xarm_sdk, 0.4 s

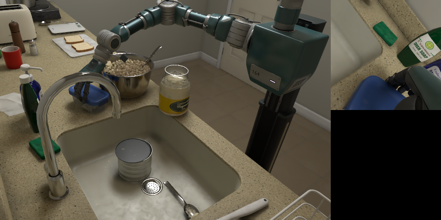R 614 -389 239, 0 -8 -100, 95 32 -3, 94, tips 12 -11 123, 21 99 126, 4 97 126, -12 97 122, -28 96 107. Camera 942 525 824, -50 -66 -56, -82 57 7
arm.set_servo_cartesian([613.9, -389.3, 239.3, -178.4, 4.5, 108.6])
arm.set_gripper_position(832)
arm.move_thumb(12.1, -10.9, 123.1)
arm.move_index(21.2, 99.1, 126.3)
arm.move_middle(4.2, 97.1, 125.7)
arm.move_ring(-12.0, 97.2, 121.8)
arm.move_little(-27.8, 95.8, 106.7)

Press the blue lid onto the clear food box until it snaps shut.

arm.set_servo_cartesian([613.0, -389.5, 236.4, -178.3, 4.5, 108.6])
arm.set_gripper_position(776)
arm.move_thumb(12.1, -12.1, 123.0)
arm.move_index(21.2, 99.8, 126.4)
arm.move_middle(4.1, 98.1, 125.7)
arm.move_ring(-12.0, 98.2, 121.8)
arm.move_little(-27.8, 96.8, 106.7)
